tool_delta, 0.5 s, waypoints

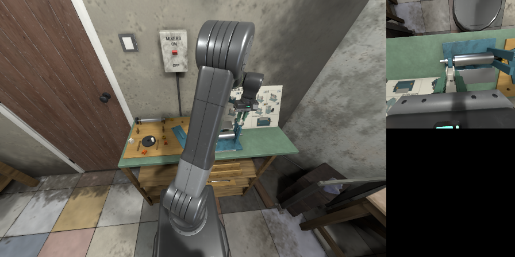R 273 479 563, 0 100 1, -99 1 -11, 20. Base. Head -5 44. Camera 684, 0 70 71, 100 0 0

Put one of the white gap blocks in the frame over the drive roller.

R501500543500499500480 B500500500
